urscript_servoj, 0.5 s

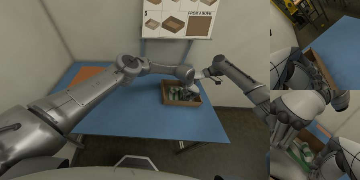R joints 48 54 -40 68 120 -75 -83, 673 -321 852, 5 27 -96, 0 96 27, 0, tips 17 38 134, 21 51 134, 5 45 132, -11 52 131. L joints 89 -5 -100 42 -56 40 140, 552 -312 847, 4 11 -99, 0 99 11, 0, tips 16 -36 134, 25 -50 134, 4 -53 135, -11 -51 131. Torso joints 719. Base. Head 5 50. Camera 133 3 1413, 64 6 -77, 9 -100 0
servoj([0.8297, 0.9410, -0.7066, 1.1866, 2.0902, -1.3124, -1.4421]) # right
rq_move(255) # right
set_thumb([0.017, 0.038, 0.134]) # right
set_index([0.021, 0.051, 0.134]) # right
set_middle([0.005, 0.045, 0.132]) # right
set_ring([-0.011, 0.052, 0.131]) # right
servoj([1.5507, -0.0892, -1.7462, 0.7340, -0.9836, 0.7036, 2.4352]) # left
rq_move(255) # left
set_thumb([0.016, -0.036, 0.134]) # left
set_index([0.025, -0.050, 0.134]) # left
set_middle([0.004, -0.053, 0.135]) # left
set_ring([-0.011, -0.051, 0.131]) # left
set_torso([0.719])
set_base([0.000, 0.000, 0.0000])
set_head([0.0863, 0.8713])

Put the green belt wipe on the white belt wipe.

servoj([0.8741, 0.9764, -0.8321, 1.2598, 1.9543, -1.2531, -1.3567]) # right
set_thumb([0.018, 0.058, 0.126]) # right
set_index([0.021, 0.039, 0.130]) # right
set_middle([0.005, 0.044, 0.132]) # right
servoj([1.4504, -0.0982, -1.6813, 0.7136, -0.9642, 0.5956, 2.3217]) # left
rq_move(254) # left
set_thumb([0.021, -0.074, 0.115]) # left
set_index([0.019, -0.031, 0.124]) # left
set_middle([0.005, -0.042, 0.129]) # left
set_base([0.000, 0.000, -0.0003])
